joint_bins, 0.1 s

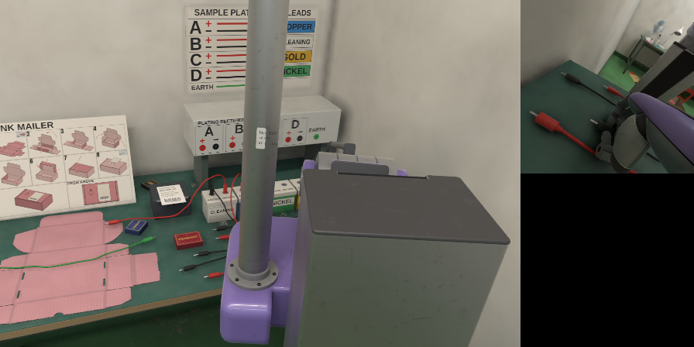R joints 5 67 142 -19 -96 166, 539 -128 -4, 11 -15 -98, -96 -26 -6, 0, tips 17 35 104, 19 59 104, 6 36 87, -9 32 78, -19 32 70. Torso joints 689. Base. Camera -641 176 819, 88 -1 -47, 2 -100 5

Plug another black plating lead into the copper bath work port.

128 128 128 128 128 128 0 129 132 126 129 125 126 128 128 128 128 128 128 128 128 127 128 128 128 128
